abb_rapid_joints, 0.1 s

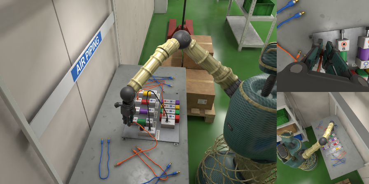R joints 136 18 35 87 -43 -64 -100, 833 -126 104, 6 -2 -100, -68 -73 -3, 13. Torso joints 474. Base. Camera 881 755 1078, -11 -76 -64, -98 17 -4
MoveAbsJ [136.1,18.4,35.5,87.4,-43.1,-64.0,-99.9], vmax, fine, tool0;
g_MoveTo 12.8;
Set_torso [474.0];
Set_base [0.0,0.0,0.0];

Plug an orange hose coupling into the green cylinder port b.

MoveAbsJ [134.9,26.0,36.2,84.2,-34.8,-70.8,-101.9], vmax, fine, tool0;
g_MoveTo 0.0;
